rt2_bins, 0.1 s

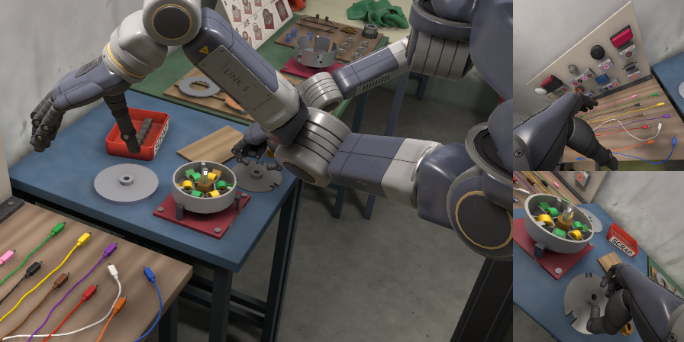R 364 -361 22, -1 0 -100, 99 -16 -1, 23, tips 16 20 106, 17 73 107, 6 44 74, -10 40 66, -21 39 60. L 590 66 337, 0 0 -100, -100 0 0, 96, tips 15 12 123, 21 -106 124, 4 -106 125, -13 -107 122, -28 -104 102. Base. Camera 351 742 803, 1 -81 -58, -99 -8 9

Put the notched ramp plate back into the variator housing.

0 129 128 123 128 128 128 193 128 128 128 128 128 128 128 128 128 128 128 128 128 128 128 128 128 128 128 128 128 0 128 128 128 128 128 128 128 128 128 128 128 128 128 128 128 128 128 128
